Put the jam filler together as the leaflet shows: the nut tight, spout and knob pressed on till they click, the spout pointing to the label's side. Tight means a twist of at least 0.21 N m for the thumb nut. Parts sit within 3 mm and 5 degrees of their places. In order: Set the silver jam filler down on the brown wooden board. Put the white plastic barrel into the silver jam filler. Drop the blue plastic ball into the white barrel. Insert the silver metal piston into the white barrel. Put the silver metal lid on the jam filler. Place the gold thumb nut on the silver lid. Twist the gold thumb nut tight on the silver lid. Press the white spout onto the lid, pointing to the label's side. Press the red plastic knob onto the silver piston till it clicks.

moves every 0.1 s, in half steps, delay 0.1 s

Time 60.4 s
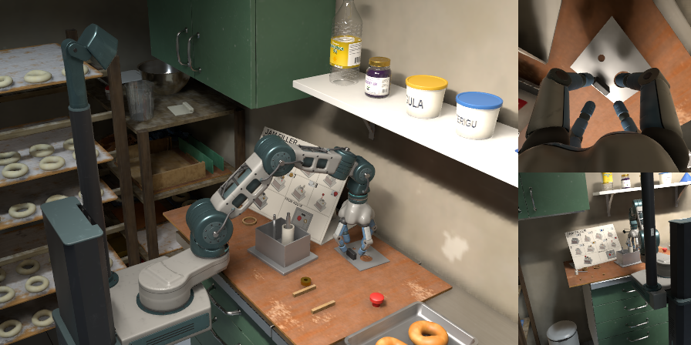C526 R573765665500600500546500411055t500463657i537500657m500536657r463500657e509677641

R493534503t500507498i490500497m500490497r510500497
R500524500t500498501i503500501m500504501r497500501
R500512498i504500502m500505502
hold
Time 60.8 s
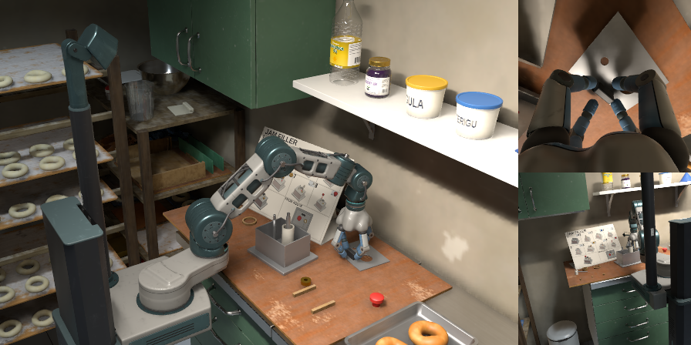C526 R572772665500600500546500411045t500467656i532500656m500531656r468500656e510678642

hold
hold
Rt500505500i494500500m500494500r505500501
Rt500512500i488500500m500488500r511500501
Rt500512500i488500500m500487500r511500500
